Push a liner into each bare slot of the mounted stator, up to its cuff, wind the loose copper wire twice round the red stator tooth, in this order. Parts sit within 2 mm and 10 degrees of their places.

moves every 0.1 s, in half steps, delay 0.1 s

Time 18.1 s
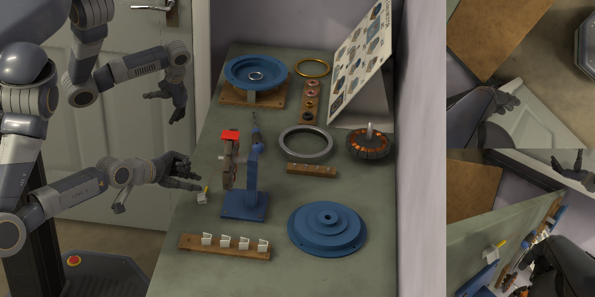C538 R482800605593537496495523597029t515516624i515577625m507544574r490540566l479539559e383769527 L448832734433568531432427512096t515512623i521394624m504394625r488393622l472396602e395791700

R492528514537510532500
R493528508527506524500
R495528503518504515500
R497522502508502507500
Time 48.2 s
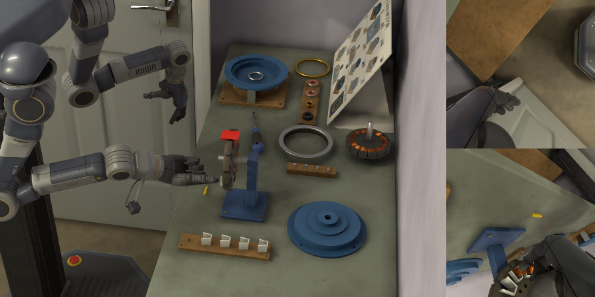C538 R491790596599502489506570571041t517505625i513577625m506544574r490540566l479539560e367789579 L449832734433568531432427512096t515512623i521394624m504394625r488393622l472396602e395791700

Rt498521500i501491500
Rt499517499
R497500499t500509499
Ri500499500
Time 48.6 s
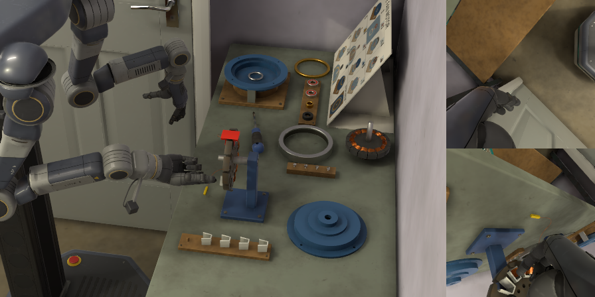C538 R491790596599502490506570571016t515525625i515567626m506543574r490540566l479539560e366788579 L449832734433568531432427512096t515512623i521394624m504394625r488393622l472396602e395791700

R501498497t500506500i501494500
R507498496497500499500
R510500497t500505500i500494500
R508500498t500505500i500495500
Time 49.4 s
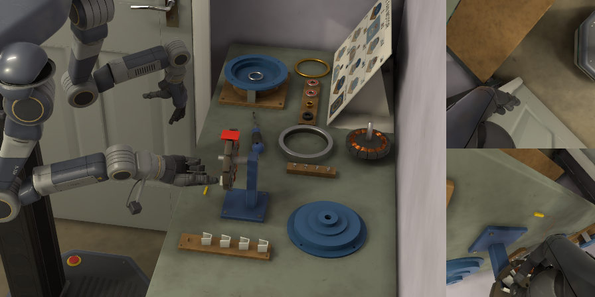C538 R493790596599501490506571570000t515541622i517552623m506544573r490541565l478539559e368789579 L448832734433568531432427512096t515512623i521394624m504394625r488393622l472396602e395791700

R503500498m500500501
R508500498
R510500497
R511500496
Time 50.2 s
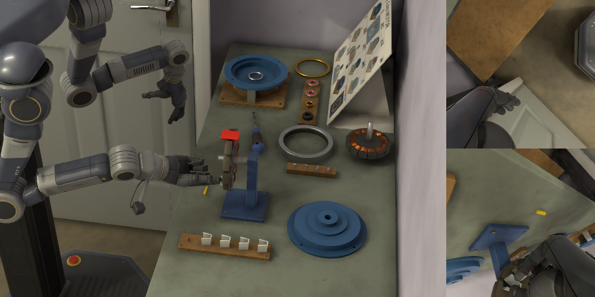C538 R495790596599502490506571570000t515536624i516559626m506544574r490540566l478539560e372791580 L448832734433568531432428512096t515512623i521394624m504394625r488393622l472396602e395791700

R534502490
hold
Ri500498499
Rt502498502i501497499
Rt502497502i501496499
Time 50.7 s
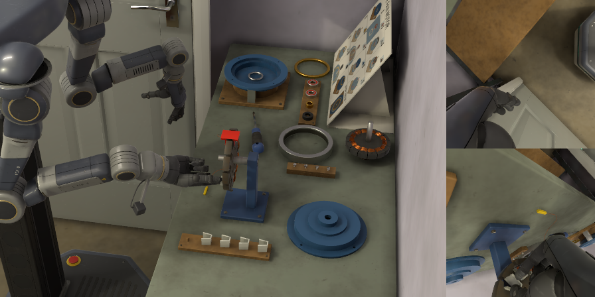C538 R495790595599501490506571570000t514537623i515560626m506544574r490540566l478539560e372791580 L447832734433568531432428512096t515512623i521394624m504394625r488393622l472396602e395791700

Rt502501500i501493498r500500499l501500499
Rt502504499i502491498m500500497r500500498l501500498
Rr500500497l501500497
R533504493i501491497m500500497r500500497
Rm500500497l500501498
R530504492r500501498
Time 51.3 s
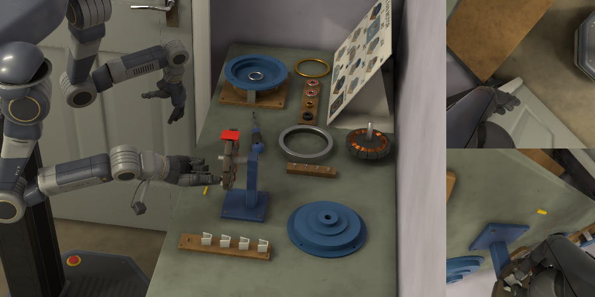C538 R496790596599501490506571570000t514538623i516559626m506544571r490540563l479539557e373791580 L448832734433568530432428512096t515512623i521394624m504394625r488393622l472396602e396791700

hold
Rt503504499i501495498l500500499
Rt502506499i501493498m500500499
R527502491r500500499
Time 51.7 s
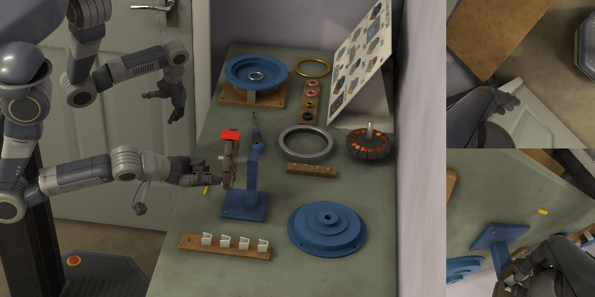C538 R496790595599501490506571570000t513539623i516555624m506544569r490541562l479540556e373791580 L448832734433568531432428512096t515512623i521394624m504394625r488393622l472396602e396791700

R527500491t503508498i502491497m500500499l500500499
Rt503509497i502490496m500500499r500500499
Rt503510497i502489496m500500498r499501498l500501499
Rt503511496i502488495m500500497l500501498
Rt503512496i502487495r500501498
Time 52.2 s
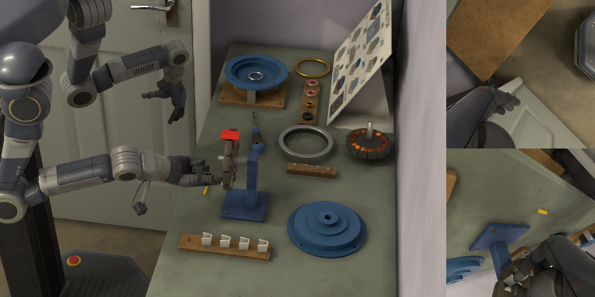C538 R496790596599501490506571570000t514539623i517555624m506544568r490541560l478540554e373791580 L448832734433568530432428512096t515512623i521394624m504394625r488393622l472396602e395791700

R516500491501502502500t503509497i502490496m500500499r500500499
R493502492506504506500t502498500i500501499m500500502r500500502l501499502
R474504487514510517500t502486502i499513501m500501504r500500504l500499503
R460506474526516534500t502481502i499517501m500500504r500500504
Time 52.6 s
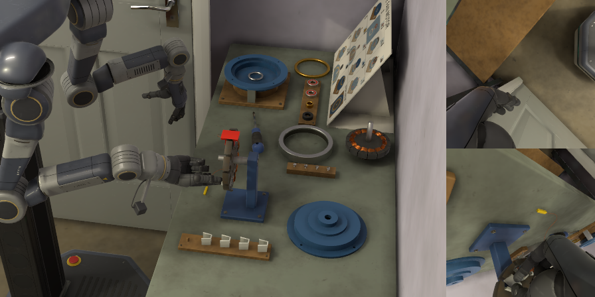C538 R495790595599503489506570571000t513539623i516556624m506544566r490542559l478541553e372791580 L448832734433568530432428512096t515512623i521394624m504394625r488393622l472396602e395791700

R464502465533520543500i499515501m500500503r500500503l500500502
R479502459535524547500m500500502
R493502456536524548500m500500502r500500502l500500502
R502504451537524550500m500499503
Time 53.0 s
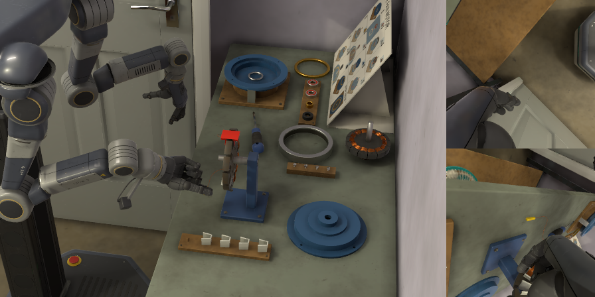C538 R489793588591536479499553585023t515521624i515573625m506544571r490542563l478540557e378792583 L448832734433568531432428512096t515512623i521394624m504394625r488393622l472396602e395791700

R507502450537524550500m500499503r500499501l500500502
R505502451536524548500r500499501l501500501
R504502454536524548500
R502504455537524550500r500499501l501499501
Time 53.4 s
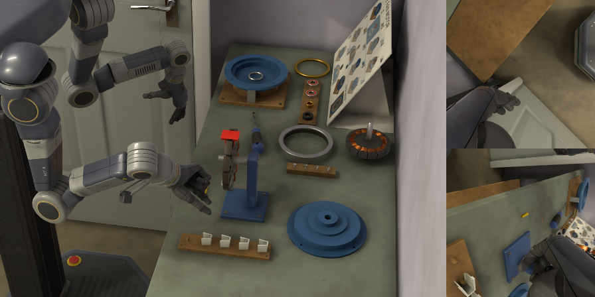C538 R489795577567572480500527596024t515520624i515573625m506543574r490541565l478540559e402794583 L449832734433568531432427512096t515512623i521394624m504394625r488393622l472396602e395791700

R501510461535522547500
R500518468532520540500
R499522478524514530500
R499526487515510519500
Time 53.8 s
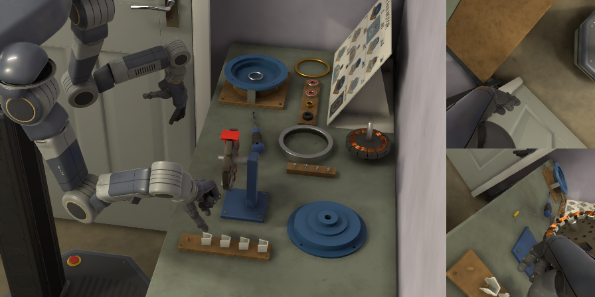C538 R489798569535593494512502599024t515520624i515573625m506543574r490540566l479539560e419790580 L449832734433568531432427512096t515512623i521394624m504394625r488393622l472396602e395791700

R499522494508506509500
R497510499502502503500
hold
hold
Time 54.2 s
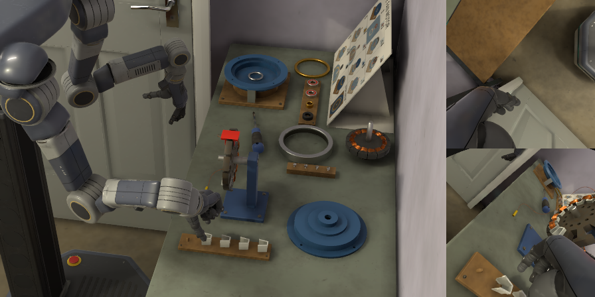C538 R488803568526597500517496599024t515520624i515573625m506543574r490540566l479539560e421790579 L448832734433568531432427512096t515512623i521394624m504394625r488393622l472396602e395791700

hold
R499500498e497500490
Re487502477
Re482504469
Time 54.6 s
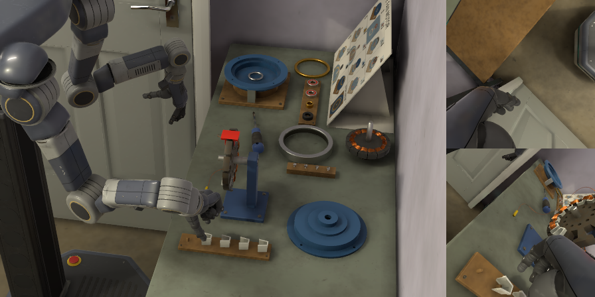C538 R488803568526597499516496599024t515520624i515573625m506543574r490540566l479539560e421790578 L448832734433568531432427512096t515512623i521394624m504394625r488393622l472396602e395791700

Re481502467
Re482500469
Re482500469
Re484500468
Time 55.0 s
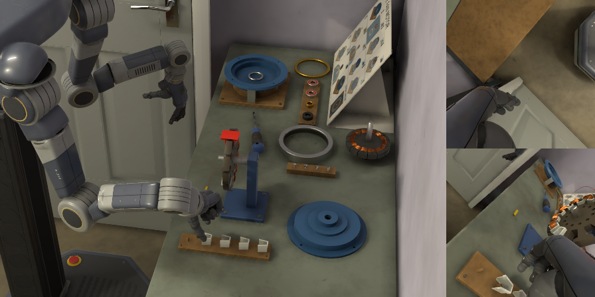C538 R488803567526597499516497599024t515520624i515573625m506543574r490540566l479539560e417790571 L449832734433568531432427512096t515512623i521394624m504394625r488393622l472396602e395791700

Re484498468
Re483496466
R498498501e484494463
Re484492463
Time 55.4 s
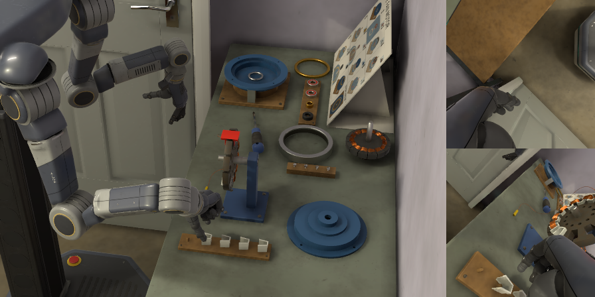C538 R488803567526597499516497599024t515520624i515573625m506543574r490540566l479539560e413790564 L448832734433568531432427512096t515512623i521394624m504394625r488393622l472396602e395791700

Re484490463
Re485490460
Re484488459
Re483484454
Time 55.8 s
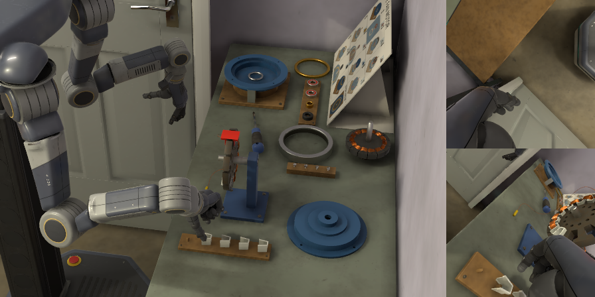C538 R488803568526597499517497599024t515520624i515573625m506543574r490540566l479539560e409788556 L448832734433568531432427512096t515512623i521394624m504394625r488393622l472396602e395791700

Re482478453
Re483476450
Re485472449
Re486468446
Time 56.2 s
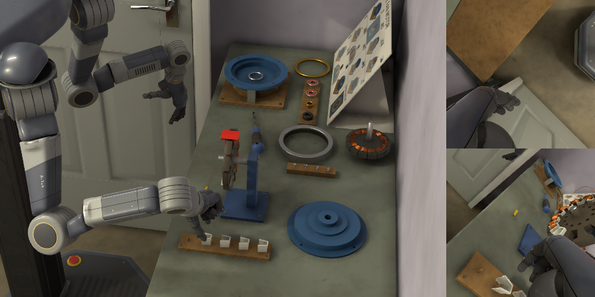C538 R488803567526597499517497599024t515520624i515573625m506543574r490540566l479539560e405784545 L448832734433568531432427512096t515512623i521394624m504394625r488393622l472396602e395791700

Re486462446
Re487456445
Re490452446
Re496466464
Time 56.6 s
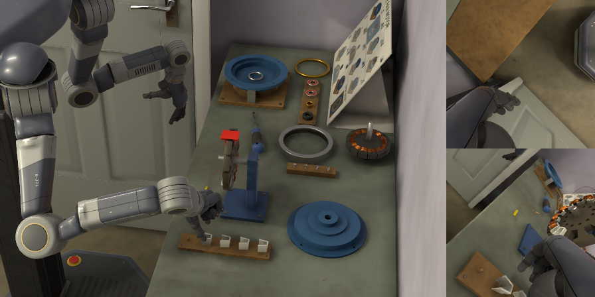C538 R488803568526597499517497599024t515520624i515573625m506543574r490540566l479539560e402776533 L449832734433568531432427512096t515512623i521394624m504394625r488393622l472396602e395791700

hold
hold
R498514501t500505500i500497500
R498530501t500512500i500489500
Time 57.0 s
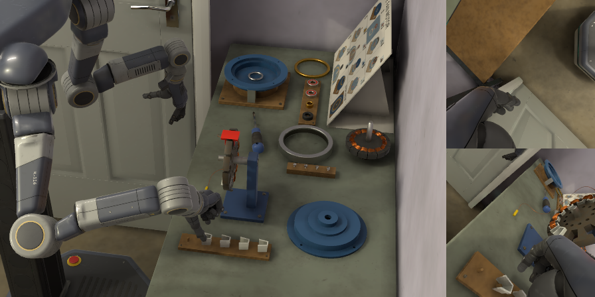C538 R488803567526597499517496599024t515520624i515573625m506543574r490540566l479539560e401771529 L448832734433568531432427512096t515512623i521394624m504394625r488393622l472396602e395791700

R499528503t500512500i500489500
R501518502499502498500t500511500i501489500
R498508501t500503499i500497499m500500499
Rt500503499i500497499m500500497r500500497l500500498
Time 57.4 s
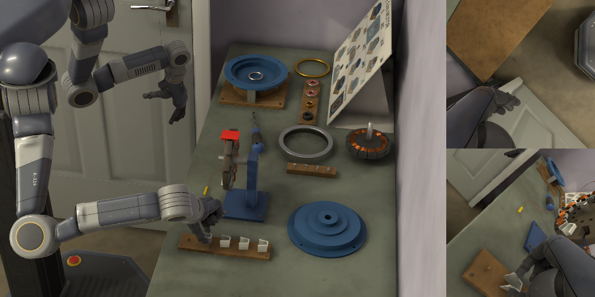C538 R489808568526596499517496598007t515532625i515563626m506543574r490540566l479539560e400774531 L448832734433568531432427512096t515512623i521394624m504394625r488393622l472396602e395791700

hold
Rt501506499i501495499m500500497r500500497l501500497
Rm500500497r500500497
Ri501495499m500500497l500501498
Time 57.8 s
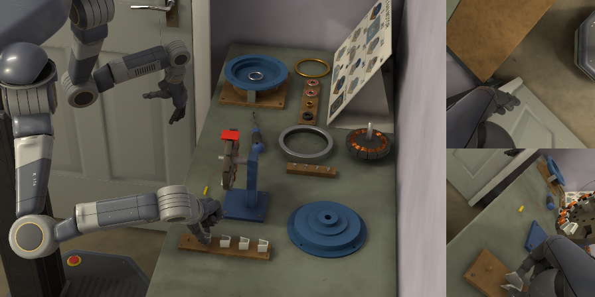C538 R488809568526596499517496598006t515532624i515562625m507544571r490540563l479539557e400774531 L448832734433568531432427512096t515512623i521394624m504394625r488393622l472396602e395791700

Rm500500497r500501498l500501498
R500498500i500494499r500501498
R500488500m500500498l500501498
R498476501r500501499
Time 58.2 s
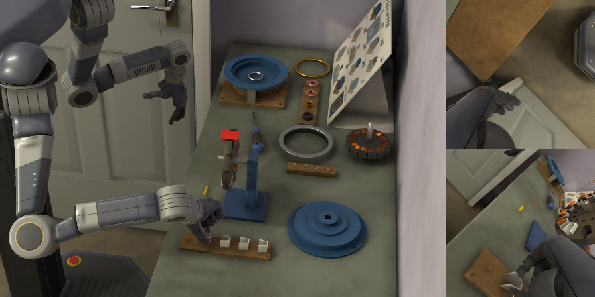C538 R489809568526596499517496598006t515532625i516562626m507544568r490541561l479540555e400774531 L448832734433568531432427512096t515512623i521394624m504394625r488393622l472396602e395791700

R497462502
R497454504499498498500
R495456507490490490500e505480481
R488464516478482481500
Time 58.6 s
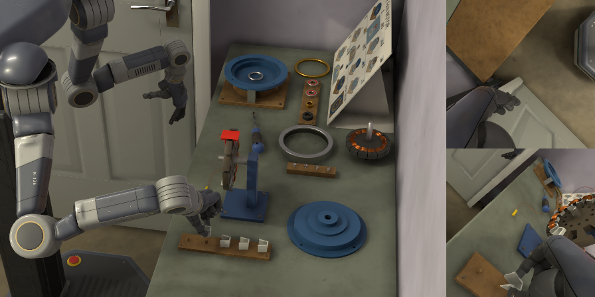C538 R489801568527596499517497599006t516532625i515562626m507544567r490541559l478541553e402772529 L448832734433568531432427512096t515512623i521394624m504394625r488393622l472396602e395791700

R483472528467474470500
R481478536462468464500
R480484539458466462500
R482486538458464462500
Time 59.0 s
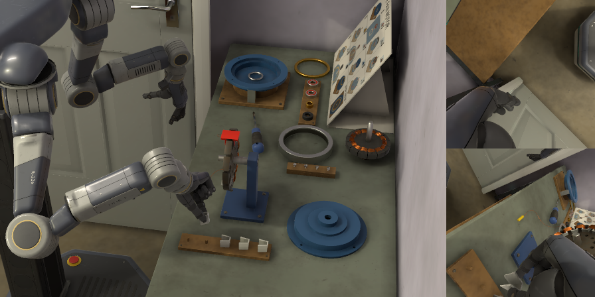C538 R487794573548586485500518598006t516532625i515562626m507544567r490541559l478541553e400769527 L448832734433568531432427512096t515512623i521394624m504394625r488393622l472396602e395791700

R484488537458464462500
R484490537458464462500
R486490536458466462500
R489490534458466462500
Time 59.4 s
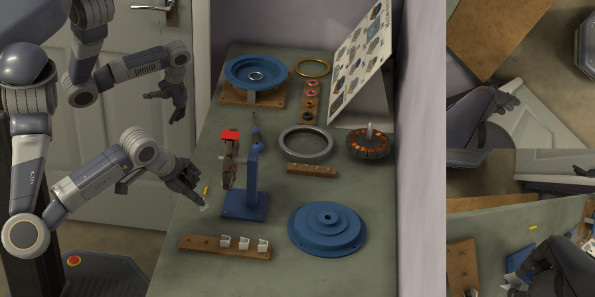C538 R484791580576561477484550585006t516532625i515562626m507544567r490541559l478541553e396769526 L448832734433568531432427512096t515512623i521394624m504394625r488393622l472396602e395791700

R493490532458466462500
R496488530458466462500
R502488529458464462500
R508490526458466462500
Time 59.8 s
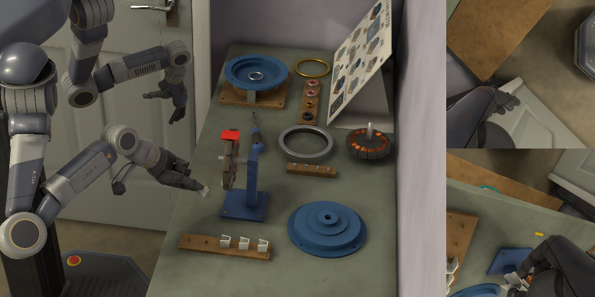C538 R483787588594529485485579560006t516532625i515562626m507544567r490541559l478541553e395767524 L448832734433568531432427512096t515512623i521394624m504394625r488393622l472396602e395791700

R511490519463468466500
R517490514468474472500
R522494506477482479500
R523496501486488487500
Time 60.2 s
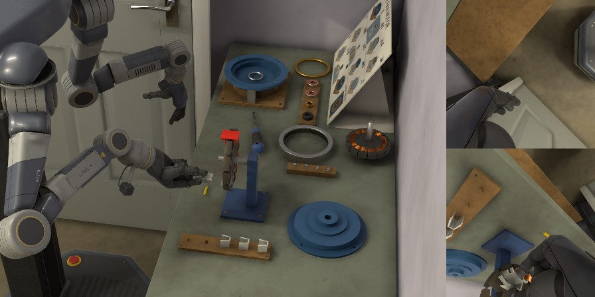C538 R486784593600502504496595532006t516532625i515562626m507544567r490541559l478541553e397763521 L448832734433568531432427512096t515512623i521394624m504394625r488393622l472396602e395791700

R513498499494494494500
R503498498
hold
hold
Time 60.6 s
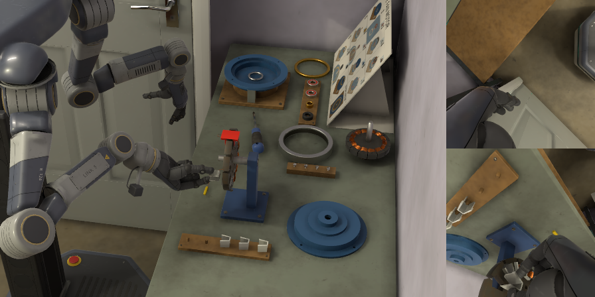C538 R490784594599497510501597526006t516532625i515562626m507544567r490541559l478541553e399762520 L449832734433568531432427512096t515512623i521394624m504394625r488393622l472396602e395791700

R503500496497502502500t500507498i501493498r500501499
R509500492494502501500t500508497i501492497m500501498r499501498l500500499e513502502
R512500493t500510497i502490497l500501498e510500501
R510498497498500501500m500501498r500501498e507500501
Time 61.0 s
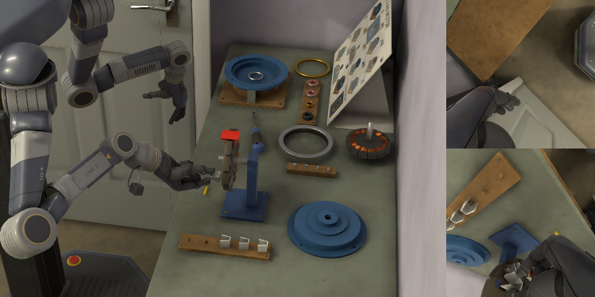C538 R491784593600497509500597524006t515532624i515561625m507544566r490542559l478541553e401762521 L448832734433568531432427512096t515512623i521394624m504394625r488393622l472396602e395791700

R508498498m500500498r500501498e509498500
R508500498
R506500499
R505500497
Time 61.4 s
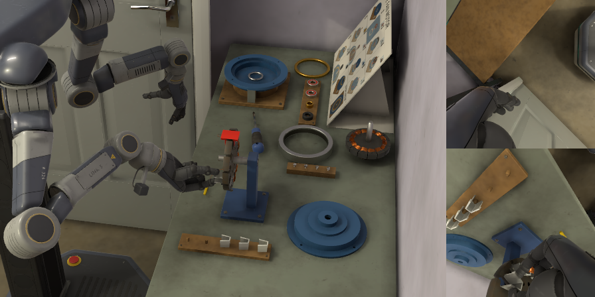C538 R493784592600498509500597523006t515533624i516561625m507545563r490543556l478542551e402761521 L448832734433568531432427512096t515512623i521394624m504394625r488393622l472396602e395791700

hold
hold
R502500499500504500500t502507498i501493498
R498498501501510502500t500502500i500498500
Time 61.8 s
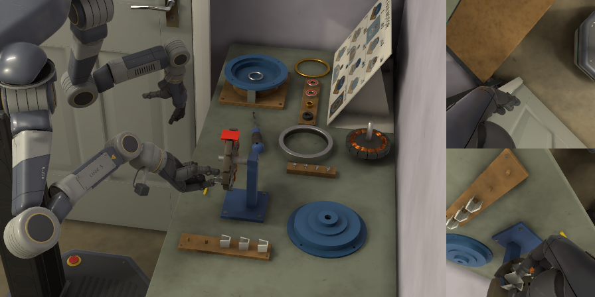C538 R494784592600498509500597523005t514533624i516561625m507545563r490543556l478542551e402761520 L448832734433568531432428512096t515512623i521394624m504394625r488393622l472396602e395791700

R490498503503518505500t500499500i500501500
R483498507504524507500t500498500i500502500
R480498509504524507500t500497500i500503500
R481498506503520505500t500497500i500503500
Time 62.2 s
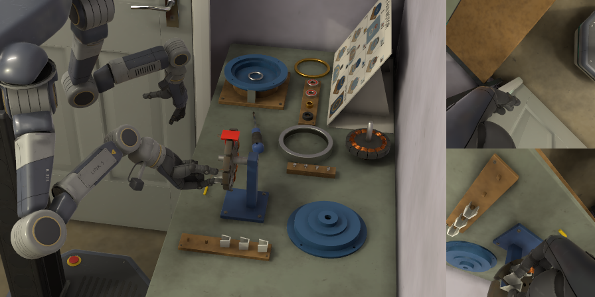C538 R492784592600502497499597525008t514531624i516563626m507545563r490543556l478542551e404768526 L449832734433568531432427512096t515512623i521394624m504394625r488393622l472396602e395791700

R488498502m500499503r500499502l500499502
R494498501500504500500m500500506r500498504l501498503
R497498499500502500500t501499500m500500506r500497504l501497504
Ri499500500m499501504r500499505l501499504
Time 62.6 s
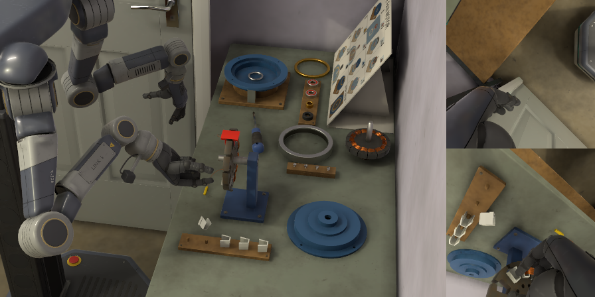C538 R490784593599504488499596526012t514528624i516566626m507544566r490542558l478541553e406772530 L448832734433568531432428512096t515512623i521394624m504394625r488393622l472396602e395791700

R498500501m499501503r500500504l500500504
Rm500500502r500500504
Rm500500502r500500502l500500502
Rm500500502r500500502
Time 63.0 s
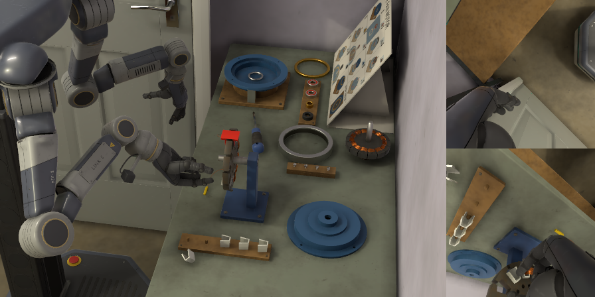C538 R490784593599504488499596526013t515528624i515566626m506545571r490541564l478539558e406772530 L448832734433568531432427512096t515512623i521394624m504394625r488393622l472396602e395791700

Rm500500502l501500501
hold
hold
R483498498509508500500t500498500i500502500m500499501e483512510
